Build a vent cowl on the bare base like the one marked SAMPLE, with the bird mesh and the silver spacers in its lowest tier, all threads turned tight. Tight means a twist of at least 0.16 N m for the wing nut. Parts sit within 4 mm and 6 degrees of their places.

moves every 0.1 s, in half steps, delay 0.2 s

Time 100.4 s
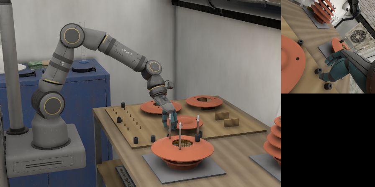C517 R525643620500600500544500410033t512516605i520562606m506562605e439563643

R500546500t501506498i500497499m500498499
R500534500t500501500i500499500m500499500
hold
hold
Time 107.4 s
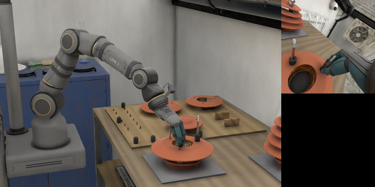C517 R528632560523597511544500410008t513530606i518553607m504547606e444565624

Rt498500498m498503500
Rt499503498m500500499
Rt500507497m501498500
Rt501507498i500497499
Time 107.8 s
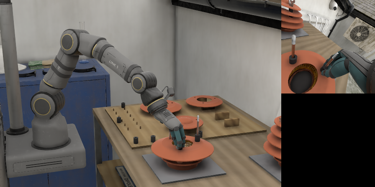C517 R528634560525596512544500410011t510527605i518552607m502551606e445565623

R500500500t501501500i500499500m500500501
R500500500500498500500t500497501i499500500m499502500
R500498500t500496501i499501500m499503500
R500494500500500500500t500496501i500501500m499504500
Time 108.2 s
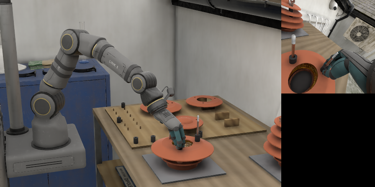C517 R528634560524596512544500410009t510529604i518553607m503549606e444565623

R502480501t500496500i500502500m499504500
R502462501t501494500i500506499m499506500
R502428501t502492500i501509499m501510500
R500400500i502507499m502507500
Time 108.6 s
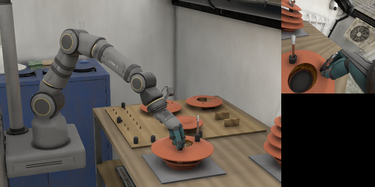C517 R528633560524596512545500411016t510525605i518554607m502553606e444565623

R499388504m503504500
R497394510500502500500t501498500m503501500
R492422531499504504500i501500500
R484452556498506508500
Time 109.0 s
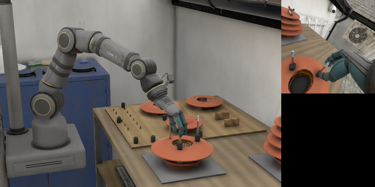C517 R528620560524596512545500410031t512518605i519562606m503561606e442563624

R473476588496508511500
R465492615495510515500
R460502630493510517500
R458512636492512518500
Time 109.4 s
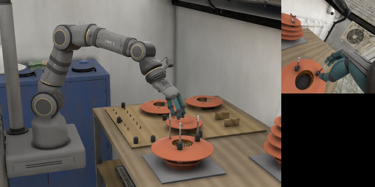C517 R526611567522597511542500409032t512517605i520562606m505562606e437561627

R459528634492512518500
R460542630494512519500
R462560624494510517500
R464574617495510515500
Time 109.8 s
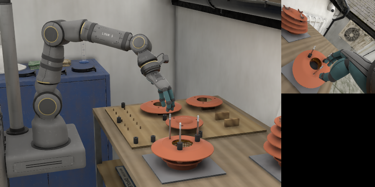C517 R520612587514599506537500407032t512517605i520562606m505562606e427558632

R467590609495510515500
R470600598496508513500
R477606579496506511500
R481604557498506508500
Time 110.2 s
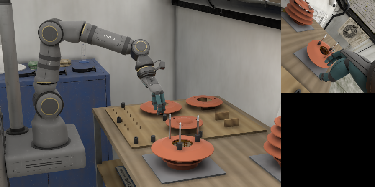C517 R514622605506600502531500405032t512517605i520562606m505562606e424557633

R489586534498504506500
R494564519
R498538508
hold
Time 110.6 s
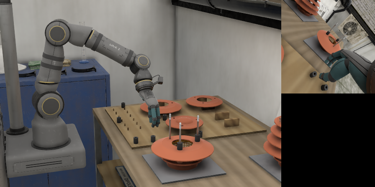C517 R510638616501600500528499404032t512517605i520562606m505562606e429558636

hold
hold
hold
hold
